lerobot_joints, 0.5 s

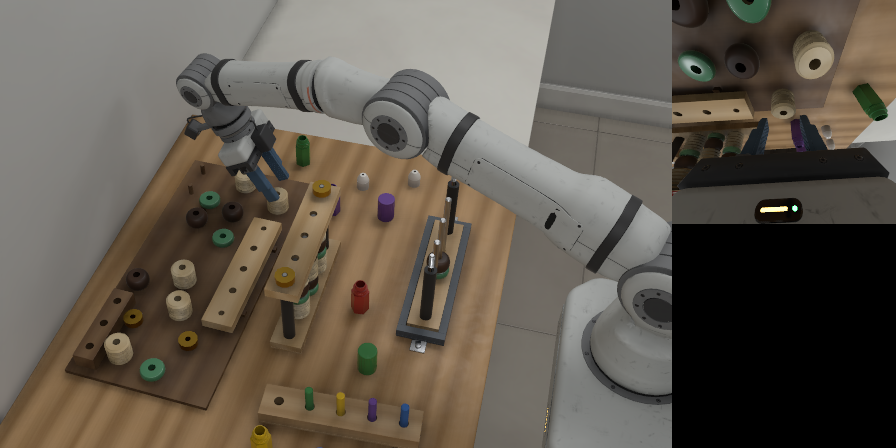R joints 17 71 39 -8 98 -17, 672 -217 67, -48 0 -88, 1 -100 -1, 45. Torso joints 509. Base. Camera 274 777 1082, 19 -66 -72, -96 -27 -1
{"j1.pos": 16.8, "j2.pos": 71.0, "j3.pos": 38.9, "j4.pos": -8.0, "j5.pos": 97.9, "j6.pos": -16.5, "grip.pos": 41, "t1.pos": 508.6, "forward.pos": 0.0, "left.pos": 0.0, "turn_left.pos": 0.0}

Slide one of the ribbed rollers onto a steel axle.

{"j1.pos": 16.8, "j2.pos": 72.7, "j3.pos": 38.2, "j4.pos": -8.0, "j5.pos": 96.8, "j6.pos": -16.4, "grip.pos": 41, "t1.pos": 508.6, "forward.pos": 0.0, "left.pos": 0.0, "turn_left.pos": 0.0}
